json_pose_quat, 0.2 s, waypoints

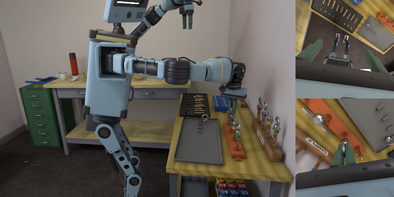R 564 -378 136, 0 -1 -100, -67 74 -1, 7. L 453 26 537, 1 0 -100, 0 -100 0, 110. Base. Camera 72 -1334 558, 8 95 -31, 99 -10 -6
{"right": {"position": [0.564, -0.378, 0.136], "rotation": [0.000, 0.361, -0.932, 0.004], "gripper": 0.007}, "left": {"position": [0.453, 0.026, 0.537], "rotation": [0.001, -1.000, 0.000, -0.005], "gripper": 0.110}, "base": [0.000, 0.000, 0.000]}

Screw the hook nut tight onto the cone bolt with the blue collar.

{"right": {"position": [0.565, -0.378, 0.136], "rotation": [0.001, 0.312, -0.950, 0.005], "gripper": 0.000}, "left": {"position": [0.453, 0.026, 0.536]}}
